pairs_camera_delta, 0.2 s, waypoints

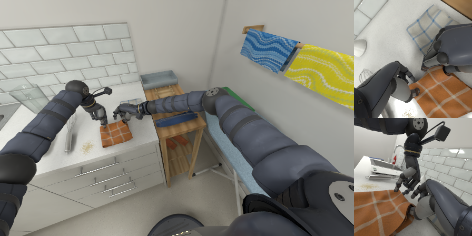R -315 11 670, -63 65 44, -76 -64 -14, 12, tips 15 28 124, 15 66 125, 7 44 71, -10 41 63, -22 39 57. L -379 34 654, 15 92 35, 30 30 -91, 12, tips 15 -28 124, 15 -66 125, 7 -43 73, -10 -41 63, -21 -39 58. Base. Head -20 46. Camera 1432, 0 -70 -72

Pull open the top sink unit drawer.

R: position x=+0 y=-2 z=+0 grip=+1 thumb thumb_x=+0 thumb_y=+0 thumb_z=+0 index index_x=-1 index_y=+0 index_z=+0 middle middle_x=+0 middle_y=+0 middle_z=+2 ring ring_x=+0 ring_y=+0 ring_z=+1 little little_x=+0 little_y=+0 little_z=+1 | L: position x=-1 y=-3 z=-2 grip=+1 thumb thumb_x=+0 thumb_y=+1 thumb_z=+0 index index_x=+0 index_y=-1 index_z=+0 middle middle_x=+0 middle_y=+0 middle_z=+1 ring ring_x=+0 ring_y=+0 ring_z=+2 little little_x=+0 little_y=+0 little_z=+2
